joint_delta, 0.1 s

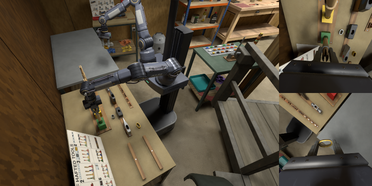R joints 76 10 49 101 -18 61 -67, 374 -429 1083, 12 12 -99, 71 -71 0, 46. L joints 3 67 19 47 -41 74 -71, 657 170 948, 0 2 -100, -100 0 0, 24. Torso joints 591. Base. Camera 622 800 1746, -30 -60 -74, -89 45 -1

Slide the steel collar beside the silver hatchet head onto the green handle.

R500500500500500501500490 L501500500502500499500519 B500500500
